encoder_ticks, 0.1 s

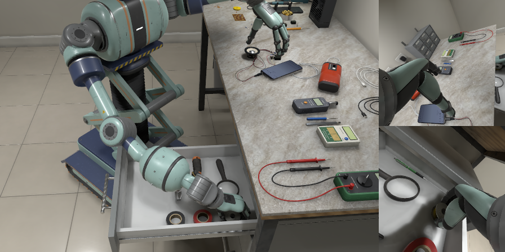R joints 55 18 -37 40 70 -56 -51, 716 -195 22, 5 6 -100, 67 74 8, 34, tips 15 23 123, 21 72 125, 4 73 125, -12 69 121. L joints 106 36 -72 101 73 -97 61, 565 136 458, 0 0 -100, -100 0 0, 96, tips 15 12 123, 21 -106 124, 4 -106 125, -13 -107 122. Torso joints 136. Camera 1011 -786 975, -48 58 -66, 76 64 2
2668,2252,1629,2507,2848,1414,1470,34,15,23,123,21,72,125,4,73,125,-12,69,121,3252,2461,1225,3192,2882,941,2737,96,15,12,123,21,-106,124,4,-106,125,-13,-107,122,136

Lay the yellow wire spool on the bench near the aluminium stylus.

2663,2264,1629,2534,2845,1406,1486,19,17,38,120,20,60,122,4,64,123,-12,66,121,3252,2461,1225,3193,2882,940,2738,96,15,12,123,21,-106,124,4,-106,125,-13,-107,122,136
